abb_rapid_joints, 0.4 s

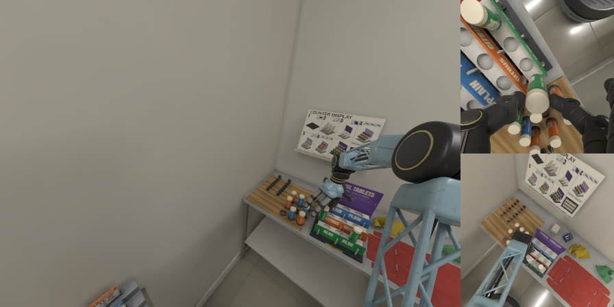R joints 28 31 15 96 -8 55 -122, 713 -204 212, 0 1 -100, -36 93 2, 29, tips 0 -27 176, 30 101 174, 0 25 178, -30 101 174. Torso joints 494. Base. Camera 30 217 854, 88 14 -46, 16 -99 0
MoveAbsJ [28.4,30.8,14.7,95.8,-8.2,55.0,-122.3], vmax, fine, tool0;
g_MoveTo 28.8;
Set_thumb [0.0,-27.1,175.7];
Set_index [30.3,101.2,173.9];
Set_middle [0.0,25.0,178.1];
Set_ring [-30.3,100.7,173.8];
Set_torso [493.6];
Set_base [0.0,0.0,0.0];

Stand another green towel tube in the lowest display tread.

MoveAbsJ [35.6,31.6,14.0,98.4,-8.4,51.7,-130.3], vmax, fine, tool0;
g_MoveTo 13.9;
Set_thumb [0.0,-17.4,172.8];
Set_index [30.3,100.0,174.5];
Set_middle [0.0,10.8,173.5];
Set_ring [-30.3,97.0,175.7];
